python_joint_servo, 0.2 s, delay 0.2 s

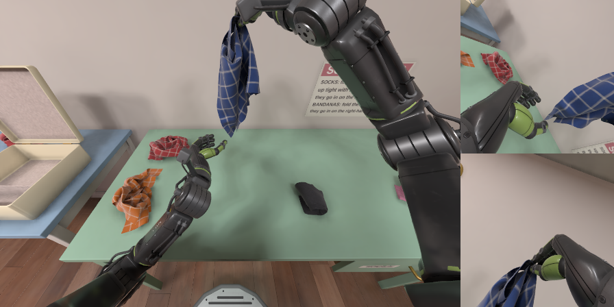R joints 95 27 -51 101 31 -61 49, 581 -27 731, 79 35 -51, 46 20 86, 0, tips 14 38 125, 22 51 126, 2 51 126, -12 47 122, -27 49 110. L joints 23 13 -42 129 -30 -73 138, 511 43 426, 78 -63 0, -62 -77 14, 42, tips 15 -18 124, 21 -75 126, 4 -76 125, -12 -76 122, -27 -78 109. Torso joints 397. Base. Head 0 42. Camera 106 -1 734, 74 0 -67, 0 -100 0
right.servo_j([1.655, 0.464, -0.895, 1.764, 0.541, -1.062, 0.853])
right.gripper.move(0.000)
right.move_thumb(0.014, 0.038, 0.125)
right.move_index(0.022, 0.051, 0.126)
right.move_middle(0.002, 0.051, 0.126)
right.move_ring(-0.012, 0.047, 0.122)
right.move_little(-0.027, 0.049, 0.110)
left.servo_j([0.409, 0.221, -0.726, 2.253, -0.528, -1.270, 2.402])
left.gripper.move(0.042)
left.move_thumb(0.015, -0.018, 0.124)
left.move_index(0.021, -0.075, 0.126)
left.move_middle(0.004, -0.076, 0.125)
left.move_ring(-0.012, -0.076, 0.122)
left.move_little(-0.027, -0.078, 0.109)
torso.move(0.397)
base.move(0.000, 0.000, 0.000)
head.move(0.000, 0.733)

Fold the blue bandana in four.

right.servo_j([1.657, 0.463, -0.894, 1.764, 0.541, -1.063, 0.853])
right.move_thumb(0.020, 0.075, 0.106)
right.move_index(0.019, 0.030, 0.116)
right.move_middle(0.004, 0.041, 0.120)
left.servo_j([0.410, 0.222, -0.724, 2.253, -0.524, -1.270, 2.399])
head.move(0.003, 0.733)
